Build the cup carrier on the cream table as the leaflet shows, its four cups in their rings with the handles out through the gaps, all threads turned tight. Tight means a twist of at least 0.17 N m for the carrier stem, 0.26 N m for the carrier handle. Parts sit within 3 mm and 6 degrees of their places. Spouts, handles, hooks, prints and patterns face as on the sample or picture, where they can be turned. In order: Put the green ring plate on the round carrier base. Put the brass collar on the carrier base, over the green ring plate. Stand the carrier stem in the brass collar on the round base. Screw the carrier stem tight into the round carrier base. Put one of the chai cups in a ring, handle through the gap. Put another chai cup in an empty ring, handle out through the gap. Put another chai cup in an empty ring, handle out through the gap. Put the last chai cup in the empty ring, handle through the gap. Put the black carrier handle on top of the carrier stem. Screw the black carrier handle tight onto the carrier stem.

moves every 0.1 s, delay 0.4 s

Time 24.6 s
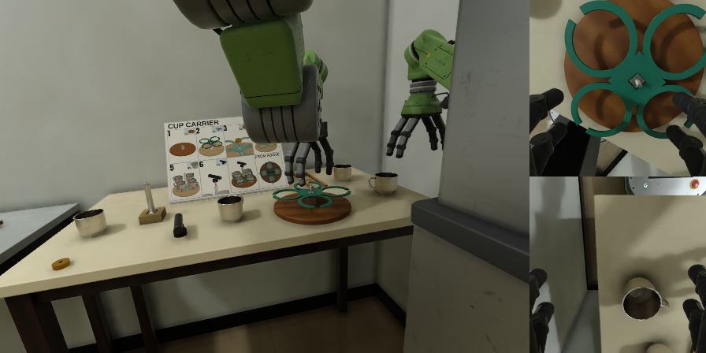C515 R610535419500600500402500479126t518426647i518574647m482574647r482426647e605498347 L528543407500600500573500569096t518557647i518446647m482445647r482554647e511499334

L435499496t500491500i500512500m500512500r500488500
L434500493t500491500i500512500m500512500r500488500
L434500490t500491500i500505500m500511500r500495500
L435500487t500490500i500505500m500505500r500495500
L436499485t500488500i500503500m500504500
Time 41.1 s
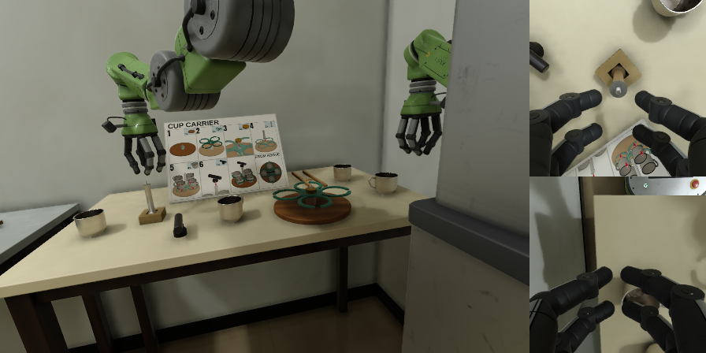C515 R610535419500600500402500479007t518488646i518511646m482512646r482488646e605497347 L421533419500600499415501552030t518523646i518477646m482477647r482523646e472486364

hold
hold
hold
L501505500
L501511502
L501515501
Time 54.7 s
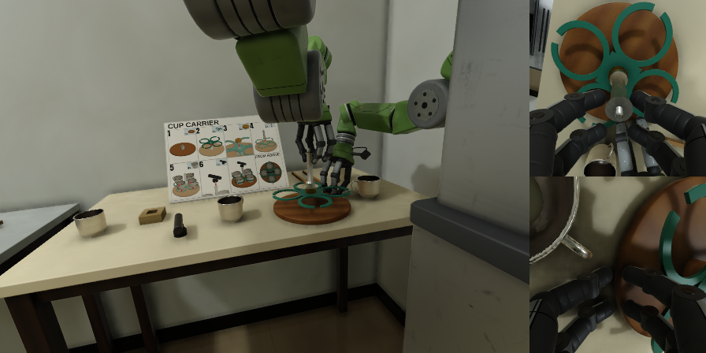C515 R554565434466589469436454439008t518488646i518512647m482511647r482489647e596504379 L537534417500600499436500577021t518518646i518481646m482482647r482518647e515494347

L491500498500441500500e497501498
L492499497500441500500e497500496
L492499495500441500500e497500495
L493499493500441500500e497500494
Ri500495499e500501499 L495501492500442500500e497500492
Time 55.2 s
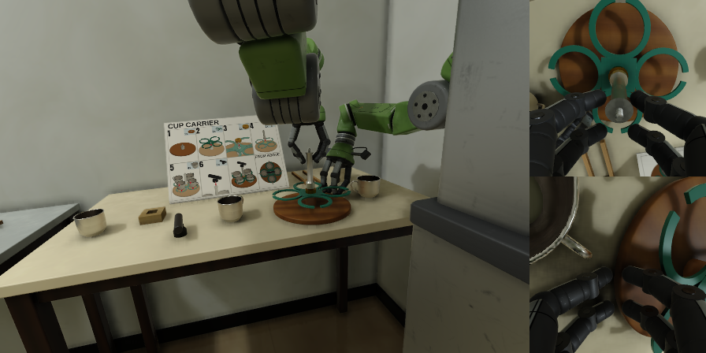C515 R554565434466589469436454439008t518488646i518512647m482511647r482489647e596505379 L533534418500600500400500493021t518518646i518481646m482482647r482518647e514494347

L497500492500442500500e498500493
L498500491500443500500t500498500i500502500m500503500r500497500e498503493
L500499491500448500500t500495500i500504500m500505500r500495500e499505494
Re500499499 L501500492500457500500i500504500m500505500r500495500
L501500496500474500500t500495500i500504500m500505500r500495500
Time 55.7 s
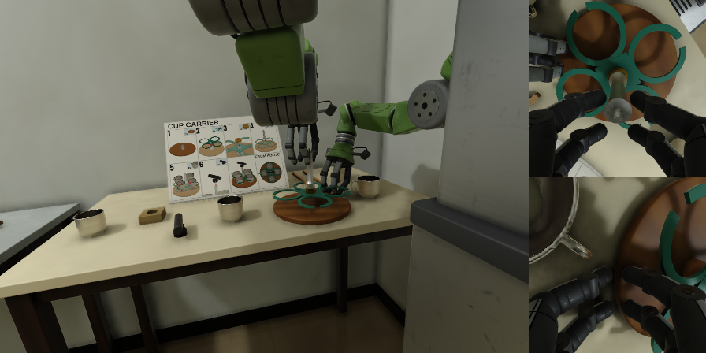C515 R554565434466589469436454439008t518488646i518512647m482511647r482489647e596504379 L529534415500600500466500406021t518518646i518481646m482482647r482518647e513494343

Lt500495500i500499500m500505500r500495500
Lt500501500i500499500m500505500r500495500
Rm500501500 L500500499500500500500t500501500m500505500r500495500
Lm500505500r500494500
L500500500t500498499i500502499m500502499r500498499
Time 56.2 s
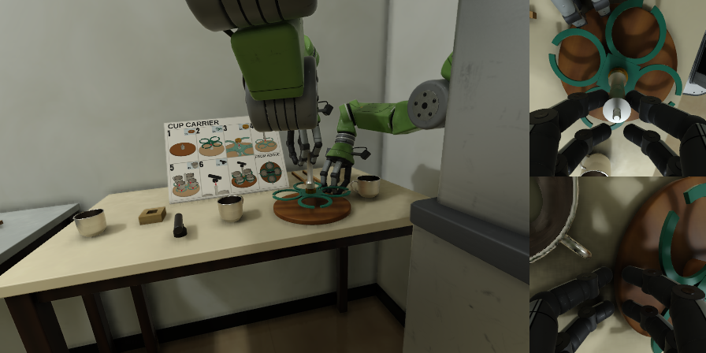C515 R554565434466589469436454439008t518488646i518512647m482511647r482489647e596504379 L529534412500600500535500406014t518514647i518484647m482487647r482513647e512496341

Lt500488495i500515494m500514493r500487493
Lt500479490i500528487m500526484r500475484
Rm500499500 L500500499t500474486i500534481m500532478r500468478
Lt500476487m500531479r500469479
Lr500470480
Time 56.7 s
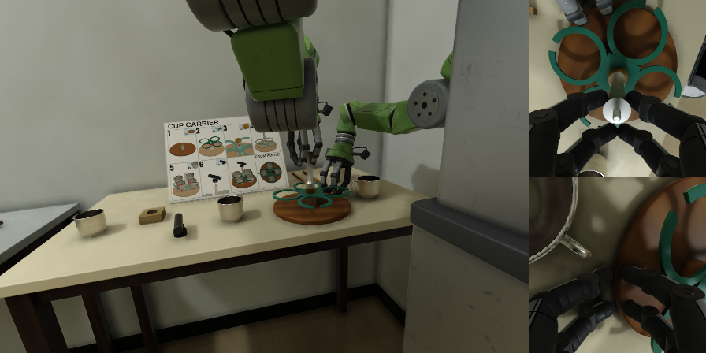C515 R554565434466589469436454439008t518488646i518512647m482512647r482489647e596504379 L529534412500600500537500407014t518514647i518484646m482493647r482507647e512496341

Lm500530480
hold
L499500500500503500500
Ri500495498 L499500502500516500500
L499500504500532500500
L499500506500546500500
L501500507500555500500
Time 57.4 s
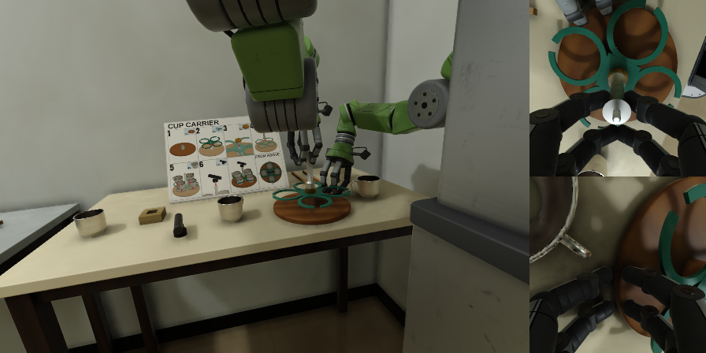C515 R554565434466589469436454439008t518488646i518512647m482512647r482489647e596504379 L529534412500600500536500407009t518511646i518486645m482495645r482505645e512496341

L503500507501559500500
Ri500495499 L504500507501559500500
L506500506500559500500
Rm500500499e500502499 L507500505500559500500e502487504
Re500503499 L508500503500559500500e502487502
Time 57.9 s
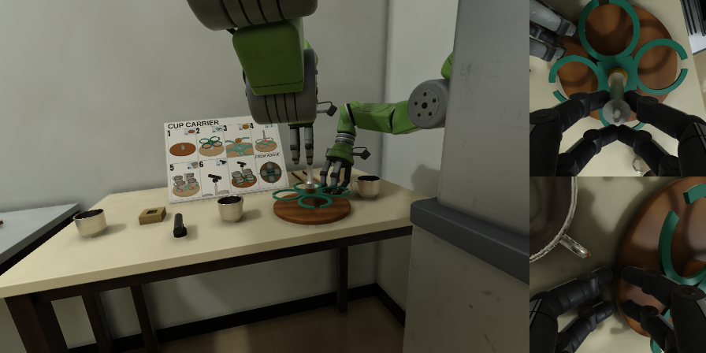C515 R554565434466589469436454439007t518488646i518512646m482512647r482489647e596504379 L529534416500600500457500410009t519511646i518486645m482495645r482505645e513492343

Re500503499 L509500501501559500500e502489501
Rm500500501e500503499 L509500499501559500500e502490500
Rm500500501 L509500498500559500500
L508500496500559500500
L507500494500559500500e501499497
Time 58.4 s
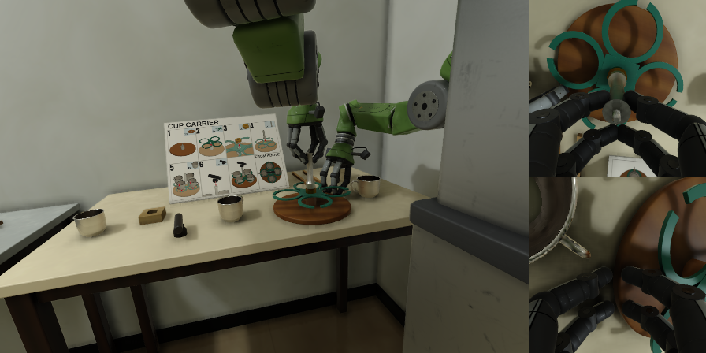C515 R554565434466589469436454439007t518488646i518511646m482511646r482489647e596505379 L533534418500600500400500493009t519511646i518486645m482495645r482505645e514486345

L506500493500559500500e500504496
L505500492500559500500e500505496
Ri500495499 L503500491500559499500e499503494
L501500491500558500500e498502493
L499500491500559500500e498502493
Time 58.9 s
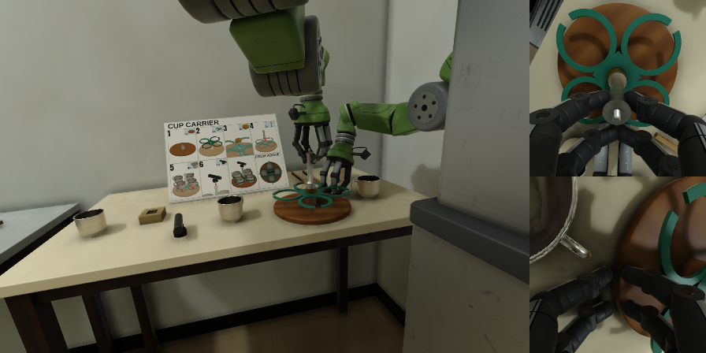C515 R554565434466589469436454439007t518488646i518511646m482512647r482489647e596505379 L536535417500600500437500577009t519511646i518486645m482495645r482505645e514484344

L498500491500559500500e497503493
L496500492500559500500e497501492
L494500493500559500500e497501493
L493500494500559500500e497503494
L492500495500558500500e497504495
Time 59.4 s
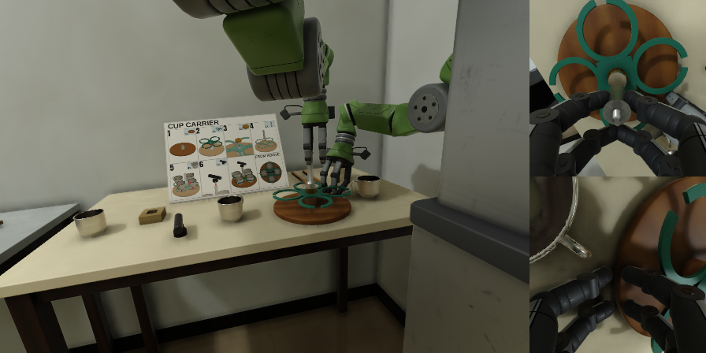C515 R554565434466589469436454439007t518488646i518512647m482512647r482489647e596506379 L537535412500600500546500589009t519511646i518486645m482495645r482505645e514485340

L493500497500552500500e498501497
Rm500499499 L493500498500543500500t500482491i500525487m500524486r500476486e498499498
L495500499500526500500t500494498i500509497m500509496r500491496e499500499
L497499499t500501500i500499500m500499500r500501500
L499499499t500501500m500499500r500501500
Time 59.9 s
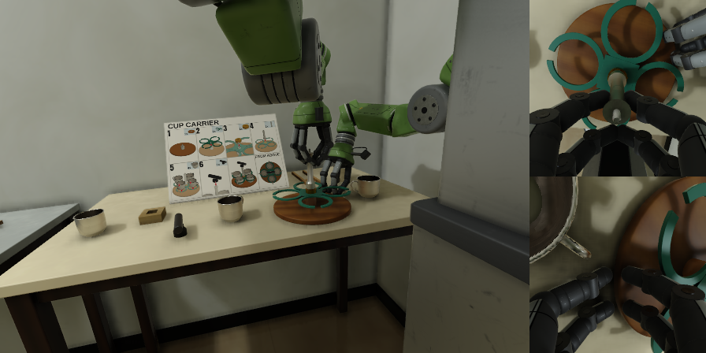C515 R554565434466589469436454439007t518488646i518512647m482512647r482489647e596506379 L534535410500600500599500516009t519511646i518486645m482495645r482505645e512486338

Rm500501501 L500499499500495500500t500501500i500498500m500499500r500501500
L503499499500482500500t500501499i500498500m500498499r500502499
L505499499500467500500t500504499i500495500m500494500r500506500
L507499501500453500500t500505499m500490500r500509500
L508499502500445500500t500504500i500498500m500491501r500509501
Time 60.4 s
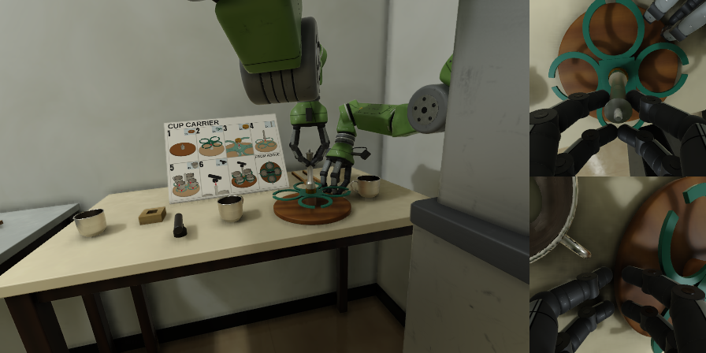C515 R554565434466589469436454439007t518488646i518512647m482511646r482489647e596506379 L533534410500600500599500487014t519515647i518484646m482493646r482507646e512486337

L508500504500442500500t500500501i500501501m500494501r500506501
L507500505500441500500m500497501
L506500507500441500500
L504500508500441500500
L502500508500441500500e503503510
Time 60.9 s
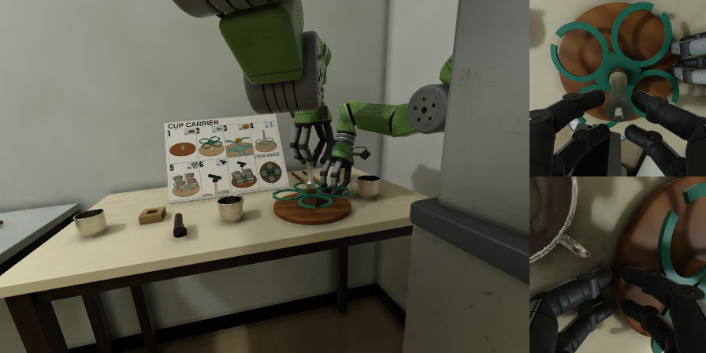C515 R554565434466589469436454439007t518488646i518512647m482512647r482489647e596506379 L536534411500600500577500563023t519519646i518481646m482483646r482517646e513491339

L499499508500442500500e502498509
L498499508500442500500e501499508
Re500502499 L496500508500441500500e501501508
L495500506500441500500e500501506
L494499505500441500500e499500504
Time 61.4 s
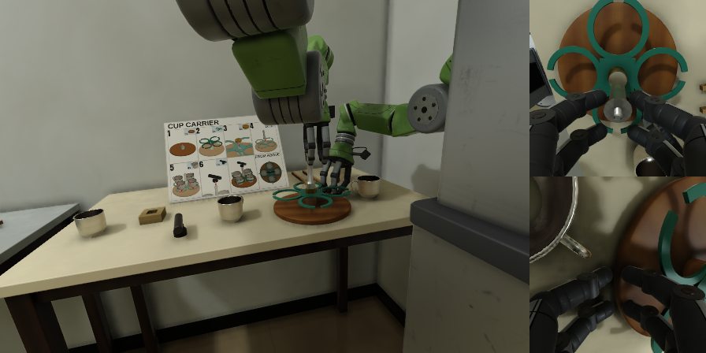C515 R554565434466589469436454439007t518488646i518512647m482512647r482489647e596506379 L538534415500600500483500599020t519518647i518482647m482482647r482518646e515493345

Re500500498 L492500503500441500500e498501502
L491500502500441500500e498501501
Rm500500499 L491500501500441500500e497500499
L491499499500441500500e497501498
L492499496500441500500e497501496
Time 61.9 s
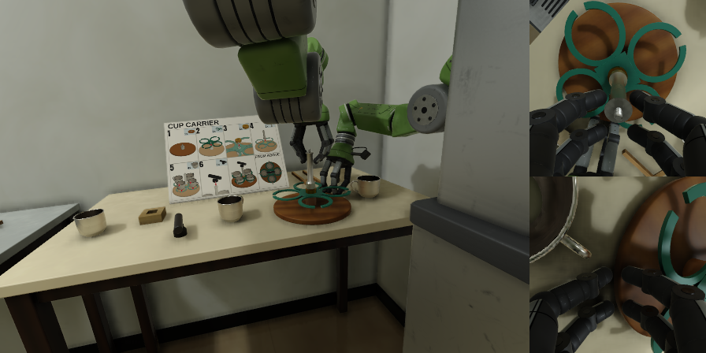C515 R554565434466589469436454439007t518488646i518512647m482512647r482489647e596506379 L535534418500600500406500534020t519518647i518482647m482482647r482518646e515494347

Rm500500501 L493500494500442500500e497501494
Rm500500501 L494500493500442500500e497500493
L495500493500441500500e497499492
L496500492500441500500e498500492
L498499491500442500500t500497500i500503500m500503500r500498500e498502493
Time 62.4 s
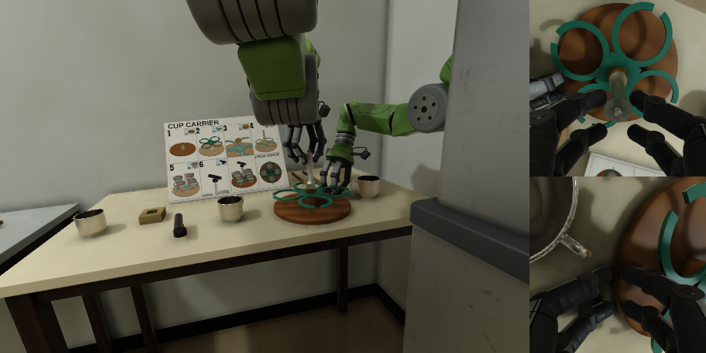C515 R554565434466589469436454439007t518488646i518511647m482511646r482489647e596506379 L531534418500600500417500444020t519518647i518482647m482482647r482518646e514494346

L500500491500448500500t500495500i500505500m500505500r500496500e499505494
L501499493500457500500t500495500i500505500m500505500
L501500496500475500500t500495500i500506500m500505500r500496500
Ri500496499 L501501498500490500500t499500500i500500499m500505500r500496501
Li500500499m500505500r500496500
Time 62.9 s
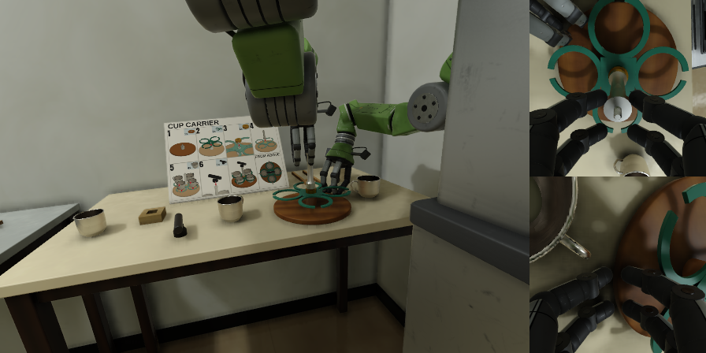C515 R554565434466589469436454439007t518488646i518511646m482511647r482489647e596506379 L529534413500600500515500401016t519515647i518484647m482484647r482516646e512495342

Lt500500499m500505500r500495500
L500501500m500505500r500494500
Lm500505500r500495500
Lt500499500m500501500r500499500
Lt500490496i500514495m500513493r500487493
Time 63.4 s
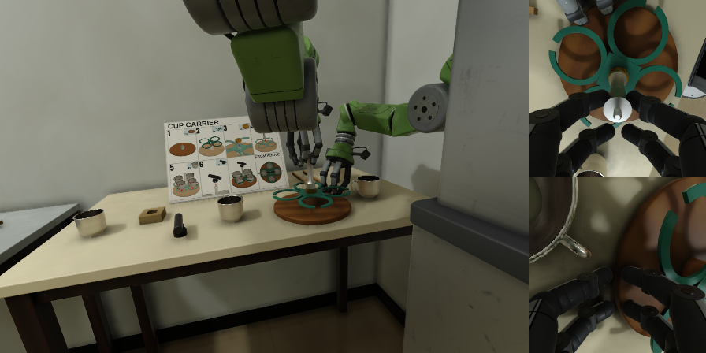C515 R554565434466589469436454439007t518488646i518511646m482512647r482489647e596506379 L529534412500600501537500407014t518515647i518484647m482491647r482510647e512497341

L500500500500503500500t500481491i500526487m500525484r500475485
L499500502500516500500t500475487i500534480m500532477r500468478
L499500504500532500500i500533481
L499499507500547500500m500531479
L501499508500555500500
Rm500500499 L503499508501558500500r500469480
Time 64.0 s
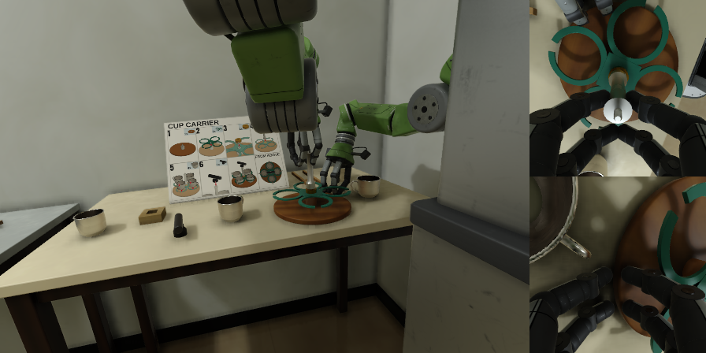C515 R554565434466589469436454439007t518488646i518511646m482511647r482489647e596506379 L529535413500600500533500406010t518513646i518487646m482496645r482506646e512496341

Ri500497500 L505499507501559500500
L506499506500559500500
L507499505500559500500e502486504
Rm500500501e500497499 L508499503500559500500e502486502
Re500500499 L509500501501559500500e502488501
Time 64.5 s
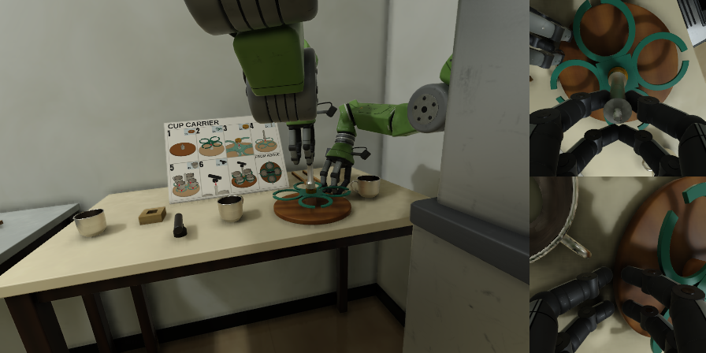C515 R554565434466589469436454439007t518488646i518511646m482511647r482489647e596506379 L529535416500600500457500410009t519512646i518487646m482496645r482506645e513493344

L509499499501559500500
L509499497500559500500
L508500495500559500500
L508500494500559500500e501498497
L506499492500559500500e500502496
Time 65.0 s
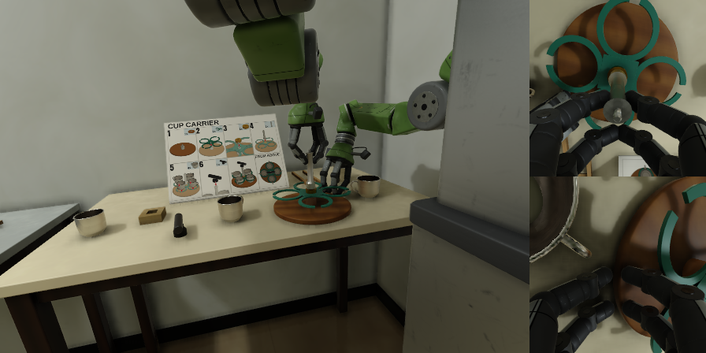C515 R554565434466589469436454439007t518488646i518511647m482512647r482489647e596505379 L533535419500600500400500504009t519512646i518487646m482496645r482506645e514485345

L504499491500558500500e500504496
L503500491500558500500e499503494
L501500490500559500500e498502493
L499499490500559500500e498502493
L497499490499559500500e497502493
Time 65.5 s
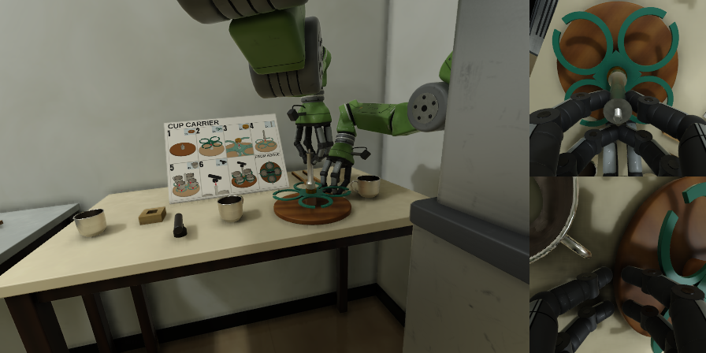C515 R554565434466589469436454439007t518488646i518512647m482512647r482489647e596506379 L537535416500600500454500589010t518512646i518487646m482496645r482506645e514485343

Ri500497499m500499499 L495500492500559500500e497503493
L493500493500559500500e497502493
L492499494500559500500e497502494
L492500496500558500500e498501496
L492500498500552500500e498500497
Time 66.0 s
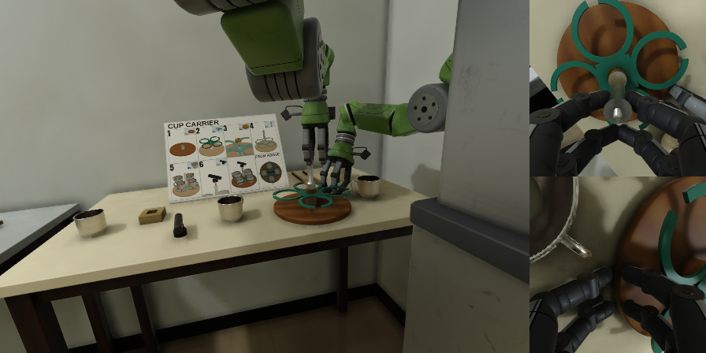C515 R554565434466589469436454439007t518488646i518512647m482512647r482489647e596506379 L538535412500600500546500589009t519512646i518487646m482496645r482506645e514486340

L493499499500543500500t500482492i500526487m500524486r500476486e499500498
Ri500496500 L496499499500526500500t500494498i500509497m500509496r500491496
L498499500t500501500i500499500m500499500r500501500
L500498500i500499500r500501500
L501498499500496501500t500501500i500498500m500499500r500501500
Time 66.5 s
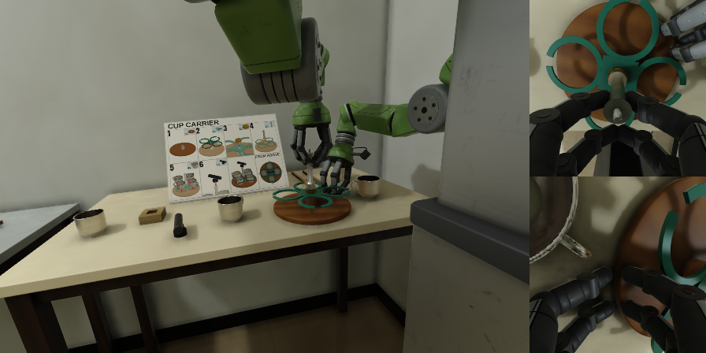C515 R554565434466589469436454439008t518488646i518512646m482511646r482489647e596506379 L533535409500600500600500501009t519512646i518487646m482496645r482506645e512486337

L503499499500482501500t500501499m500498499r500502499
Rm500500501 L505499500500466500500t500505500i500495500m500494500r500506500
Ri500496499 L507500501500453500500t500506500m500490501r500509501
L508500502500446500500t500504500i500497500m500490501r500508501
L508500504500442500500t500499500i500501500
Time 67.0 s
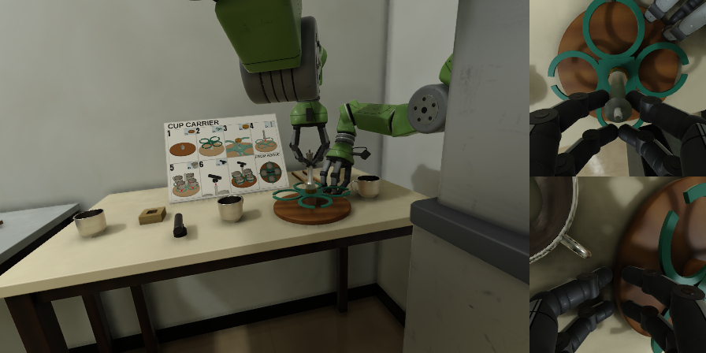C515 R554565434466589469436454439008t518488646i518512647m482511646r482489647e596506379 L533534409500600500599500490015t519515647i518484646m482494646r482508646e512486337

L507499505500441500500t500498500r500503500
L505500506500441500500i500501500m500498500
L503500507500441500500
L502500508500442500500e503505510
Rm500501500 L500499509500442500500e502500509
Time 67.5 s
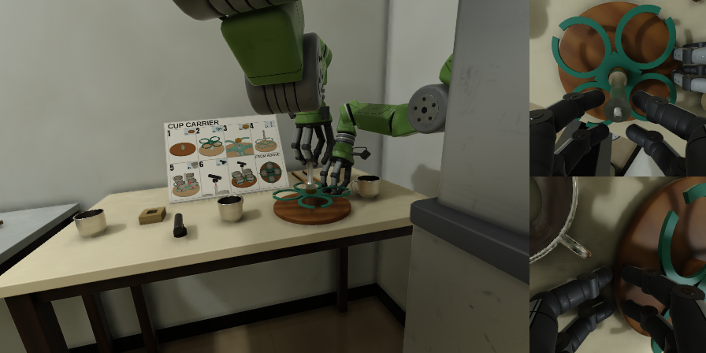C515 R554565434466589469436454439007t518488646i518512647m482511647r482489647e596506379 L537534411500600500570500571022t519519646i518481646m482483646r482517646e514492341

Re500500499 L498500508500441500500e502500508
L496500507500441500500e501501507
L495499506500441500500e500500506
L493500505500441500500e499500505
L492500504500441500500e499501503
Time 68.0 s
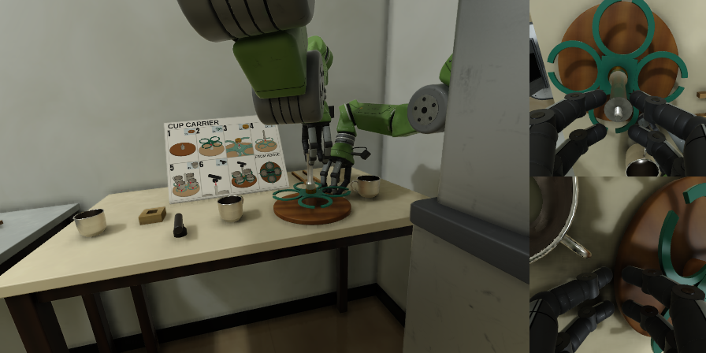C515 R554565434466589469436454439008t518488646i518512647m482511647r482489647e596506379 L538534415500600500473500596021t519518646i518482646m482482646r482518646e515494346

Rm500499500 L492500502500441500500e498500501
L491499500500441500500e498500500
L491499498500441500500e497500498
L492500496500441500500e497501497
L493500495500441500500e497501495
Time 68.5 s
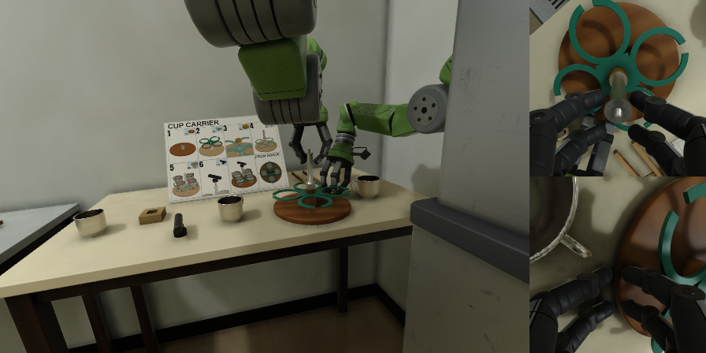C515 R554565434466589469436454439007t518488646i518512647m482512647r482489647e596506379 L534535418500600500403501524021t519518646i518482646m482482646r482518646e515494347

L493500493500441500500e497500494
L494499492500441500500e497499493
L496500491500442500500e498499493
L498500491500443500500t500498500i500502500m500502500r500498500e499501493
Rm500499499 L500500492500448500500t500495500i500505500m500504500r500495500e499504495
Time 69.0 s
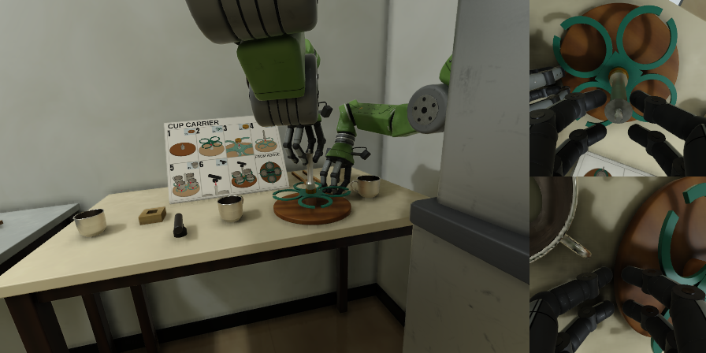C515 R554565434466589469436454439007t518488646i518512647m482512647r482489647e596506379 L530534417500600500431500428021t519518646i518482646m482482646r482518646e513495345

L501499493500457500500m500504500
L501500496500474500500t500495500i500505500m500504500r500495500
Ri500496499 L501500498t499500500i500499500m500504500r500495500
Rm500501501 L500501499m500504500r500495500
Lt500500499i500499499m500504500r500495500
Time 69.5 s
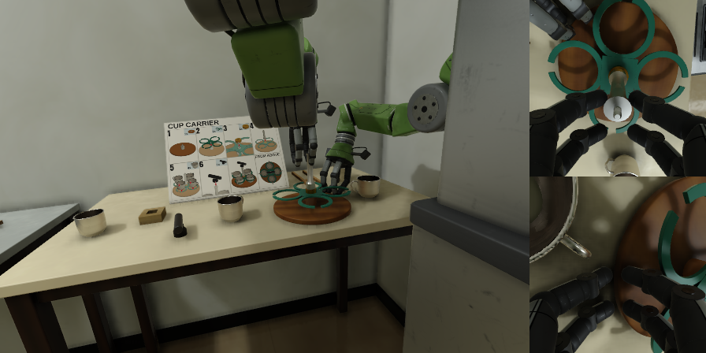C515 R554565434466589469436454439007t518488646i518512646m482511646r482489647e596506379 L529534413500600501522500402015t519515646i518484646m482484646r482516646e512496341

L500501500m500505500r500495500
Lr500495500
Li500499500m500505500r500496500
Li500500501m500501499r500499499
L500500500500503500500t500491496i500513495m500513493r500487493
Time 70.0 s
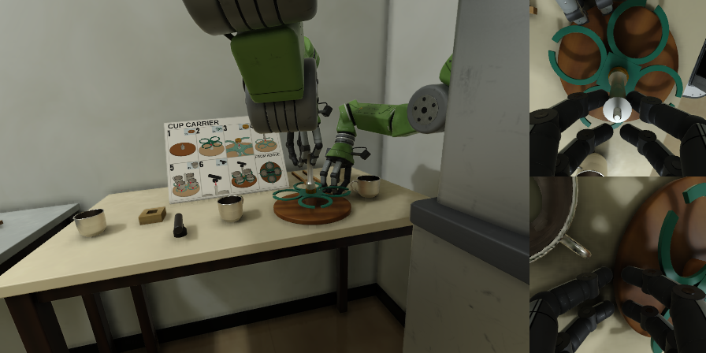C515 R554565434466589469436454439007t518488646i518512646m482511646r482489647e596506379 L529535412500600501537501407015t518515646i518484646m482489646r482509647e512497341

L499500502500516500500t500482492i500526488m500525485r500475485
L499500504500532500500t500477488i500533481m500532479r500468478
L500499507500547500500i500531482
L501499508500555500500r500469479
L503499508500558500500
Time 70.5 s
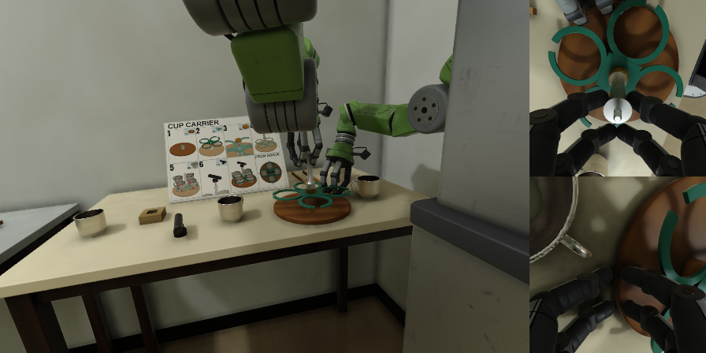C515 R554565434466589469436454439007t518488646i518512646m482511647r482489647e596506379 L529535412500600500535500406013t518514646i518485646m482493646r482505646e512497341

L504499507500559500500
Ri500496500e500502499 L506499506500559500500e502487504
L507499505501559500500e502487503
Re500500499 L508499503501559499500e502488502
L509499501500559500500
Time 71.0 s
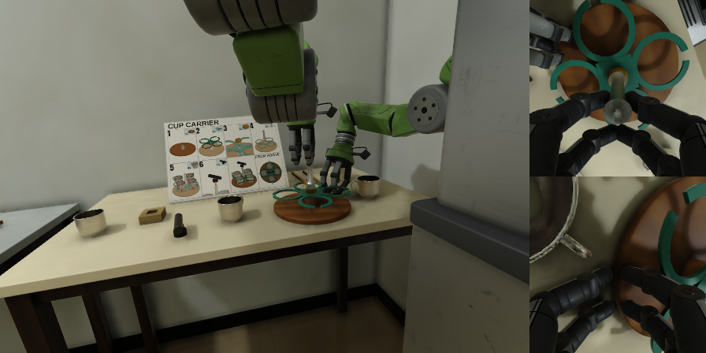C515 R554565434466589469436454439007t518488646i518511646m482511647r482489647e596506379 L530535416500600500447500415010t518512645i518487645m482495645r482504645e513492344

L510499499500559500500
L509499498500559500500
Ri500496499 L508499496500559500500
L508499494500558500500e501500497
L506499492500559500500e500504496
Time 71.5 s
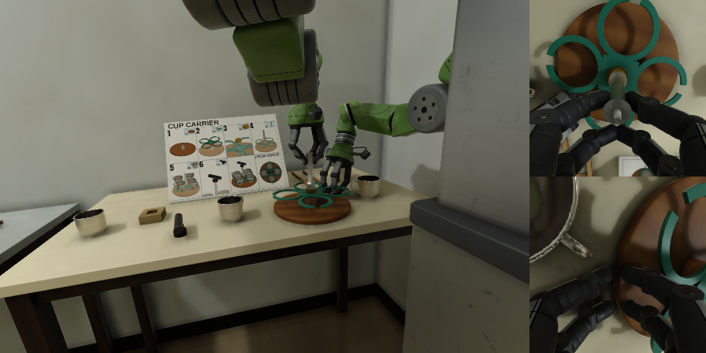C515 R554565434466589469436454439007t518488646i518511647m482512647r482489647e596506379 L533535419500600500400500494010t518512645i518487645m482495645r482504645e514487345

L505499491500559500500e500503495
L503499491500559500500e499501494
L501499490500559500500e498502494
L499499490500559500500e498501493
Ri500497499m500499499 L497499490500559500500e497501493
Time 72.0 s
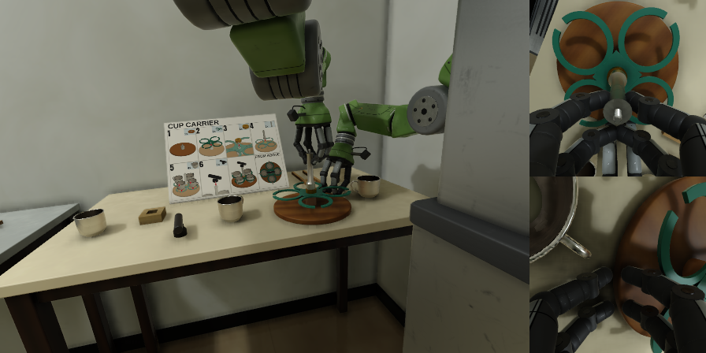C515 R554565434466589469436454439007t518488646i518511647m482512647r482489647e596507379 L537535416500600500454500589010t518512645i518487645m482495645r482504645e514485343

L495499491500559500500e497503493
Re500499499 L494499492500559500500e497504494
L492499494500559500500e497502495
Ri500496500 L492499496500558500500e498500496
L492499497500552501500e498502497
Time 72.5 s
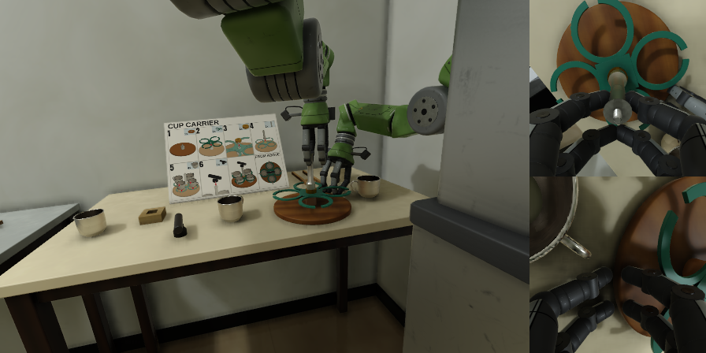C515 R554565434466589469436454439007t518488646i518512646m482512647r482489647e596507379 L537535412500600500555500584010t518512645i518487645m482495645r482504645e513486339

L493499499500543501500t500483492i500524488m500524486r500476485e499501498
L496499500500526500500t500494498i500509497m500509496r500491496
Rm500500501 L498498500t500501500i500499500m500499500r500501500
Lt500501500i500499500m500499500r500501500
L501498499500495500500t500501500i500499500m500499500r500501500
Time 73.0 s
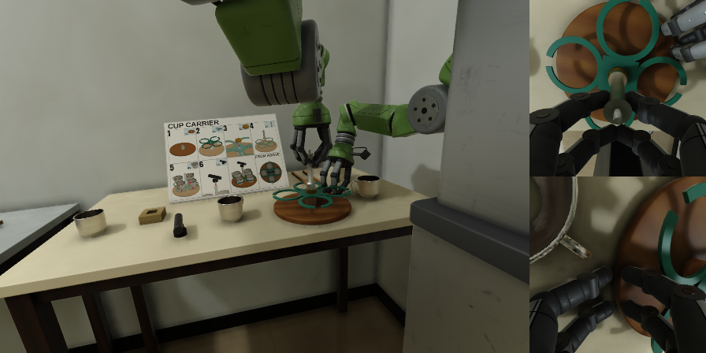C515 R554565434466589469436454439007t518488646i518512646m482511646r482489647e596507379 L534535409500600500600500508010t518512645i518487645m482495645r482504645e512487337

L503498499500482500500t500501499i500498499m500498499r500502499
L505499500500467500500t500503499i500497499m500497499r500503499
L507500501500453500500
L508500502500445500500t500502500i500499500m500496500r500504500
L508500504500442500500t500501501i500500501m500493501r500509501
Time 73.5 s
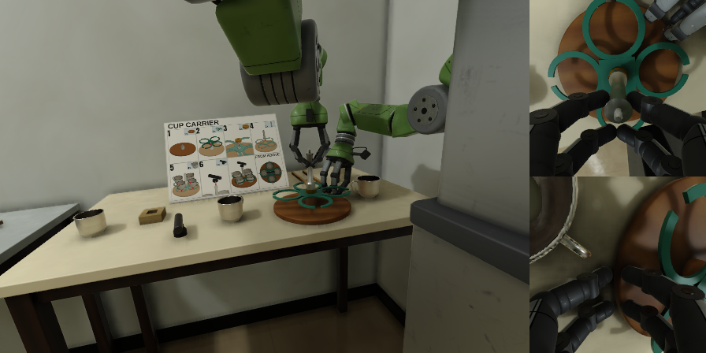C515 R554565434466589469436454439007t518488646i518512647m482511647r482489647e596507379 L533535410500600500600500490015t518515646i518484646m482492646r482507646e512487337

L507500505500441500500t500500501
Rm500501499 L505500506500441500500t500500501i500500501m500495501
L503500507500442500500m500497501r500503501
L502499508500441500500e503503511
Ri500496499 L500499509500441500500e502499509
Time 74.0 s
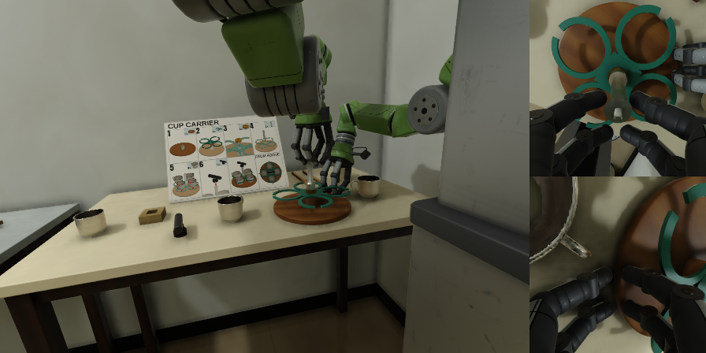C515 R554565434466589469436454439007t518488646i518512647m482511647r482489647e596507379 L537535411500600500570500571020t518518646i518482646m482486645r482514646e514492341

Rm500500501 L498499508500441500500e501498508
L496500507500442500500e501500507
L495500506500441500500e500500505
Rm500499500 L494500505500441500500e499499504
L492500504500441500500e499499503
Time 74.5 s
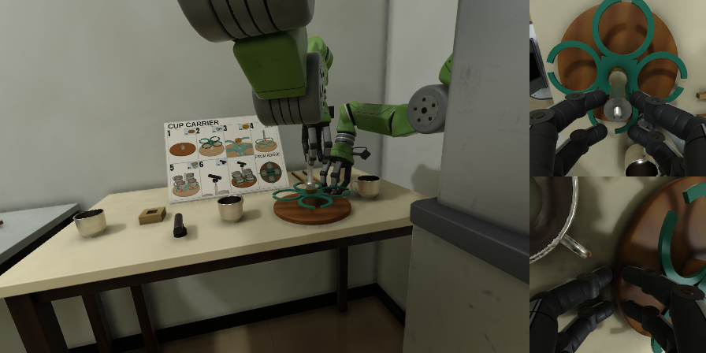C515 R554565434466589469436454439007t518488646i518512647m482512646r482489647e596507379 L538535415500600500473500596020t518518646i518482646m482482646r482518647e515494346

L491500502500441500500e498501501
L491500500500441500500e498501499
L491499498500441500500e497501498
L492499497500442500500e497501497
L492500495500441500500e497501495
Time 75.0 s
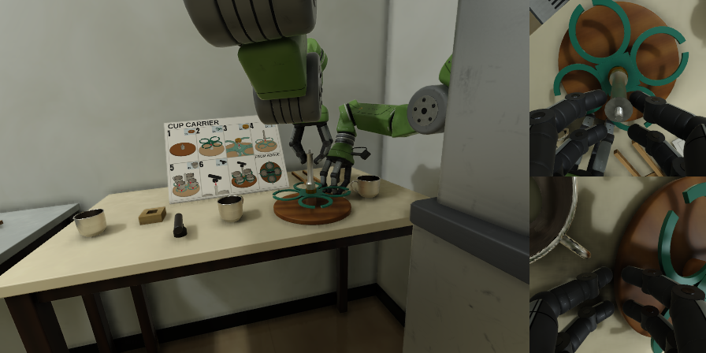C515 R554565434466589469436454439007t518488646i518512647m482512647r482489647e596507379 L534535418500600500403500524020t518518646i518482646m482482646r482518647e515494347

L493500493500441500500e497500494
L495500492500441500500e497500493
L497500491500442500500e498501493
L499499491500442500500t500498500i500502500m500502500r500497500e498503494
L500500492500448500500t500496500i500504500m500504500r500495500e499504494
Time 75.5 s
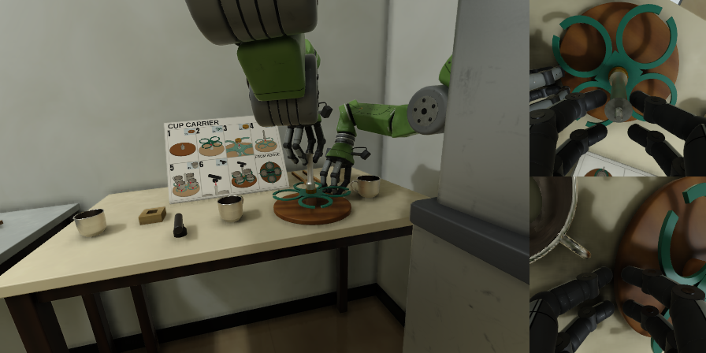C515 R554565434466589469436454439007t518488646i518511646m482512647r482489647e596507379 L530535417500600500431500428020t518518646i518482646m482482646r482518647e513495345

Re500501498 L501500494500457500500t500496500i500504500r500495500e500506497
Rm500499499 L501500496500474500500t500496500i500504500m500504500r500495500e500504498
L500500498t500501500i500504500m500504500r500495500e500502499
Li500499500m500504500r500495500e500501500
L500501499m500504500r500495500
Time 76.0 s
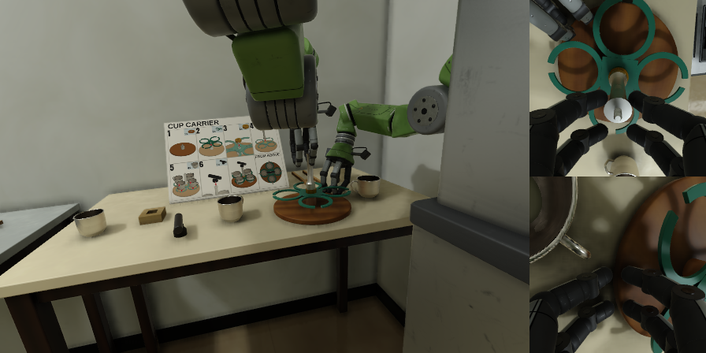C515 R554565434466589469436454439007t518488646i518511646m482512647r482489647e596507379 L529535413500600500515500401017t518516646i518483646m482484646r482516647e512496342

Rm500501501 Li500499500m500504500r500494500
Lm500504500
Lm500505500
Lt500499500i500502500m500501500r500498499
Lt500490496i500515494m500513493r500485492
